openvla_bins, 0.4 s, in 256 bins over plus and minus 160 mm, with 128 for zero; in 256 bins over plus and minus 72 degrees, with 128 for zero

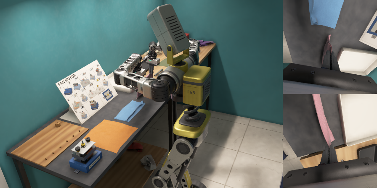R 73 -166 2091, -5 85 53, -87 -30 40, 2. L -26 -78 1943, 4 76 65, -87 -29 40, 3. Base. Camera 970, -7 -88 -47

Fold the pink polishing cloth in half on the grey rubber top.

115 107 124 130 125 132 0 115 108 125 131 126 132 0 128 128 128
